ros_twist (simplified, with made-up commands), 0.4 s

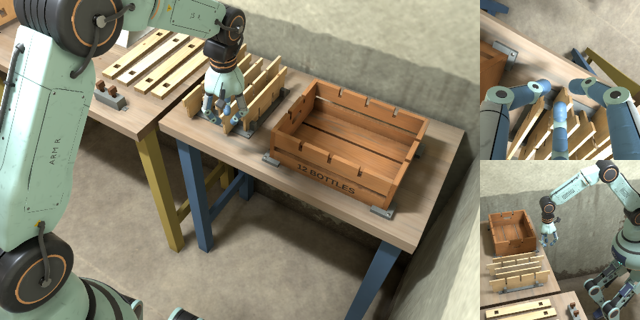R 485 -103 138, -2 0 -100, 17 98 0, 26, tips 0 -21 146, 18 10 146, -18 10 146. Base. Camera -165 -436 822, 59 27 -76, 39 -92 -3

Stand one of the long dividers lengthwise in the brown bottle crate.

twist: {linear: {x: 0.000, y: 0.000, z: 0.000}, angular: {x: 0.00, y: 0.00, z: 0.00}}
gripper: {position: 0.026}
thumb: {thumb_x: 0.000, thumb_y: 0.000, thumb_z: 0.000}
index: {index_x: 0.000, index_y: 0.000, index_z: 0.000}
middle: {middle_x: 0.000, middle_y: 0.000, middle_z: 0.000}
cmd_vel: {linear: {x: 0.236, y: 0.044}, angular: {z: 0.002}}
